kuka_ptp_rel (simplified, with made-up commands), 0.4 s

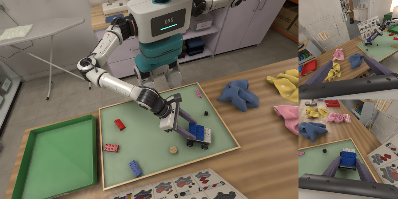R joints 86 47 -89 83 -76 45 -24, 641 -153 96, 43 56 -71, 79 -61 0, 62. L joints -11 81 82 121 -66 98 4, 335 368 409, 76 -34 -55, -48 -87 -13, 128. Torso joints 323. Base. Camera 815 -379 674, -57 18 -80, 41 91 -9

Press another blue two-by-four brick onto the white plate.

R: PTP_REL {A1 -0.50, A2 -0.08, A3 -0.03, A4 -0.28, A5 0.02, A6 -0.36, A7 -0.41}
R: GRIP(52.2)
L: PTP_REL {A1 -0.03, A2 0.04, A3 -0.04, A4 -0.01, A5 -0.02, A6 -0.05, A7 0.00}
